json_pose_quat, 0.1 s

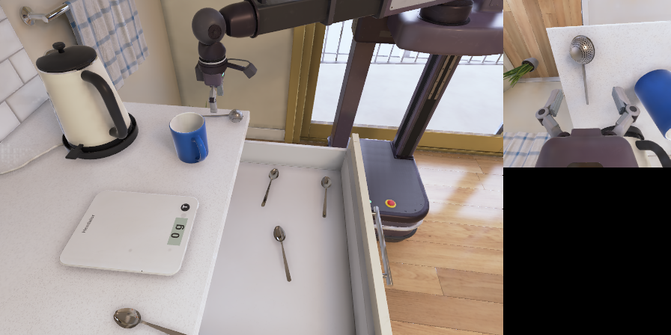R 507 -654 967, 0 1 -100, 100 1 0, 70. Camera 1169 -467 1415, -70 -10 -71, -14 99 -1
{"arm": {"position": [0.507, -0.654, 0.967], "rotation": [0.002, -0.705, -0.709, -0.003], "gripper": 0.070}}

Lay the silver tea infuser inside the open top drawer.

{"arm": {"position": [0.507, -0.654, 0.957]}}
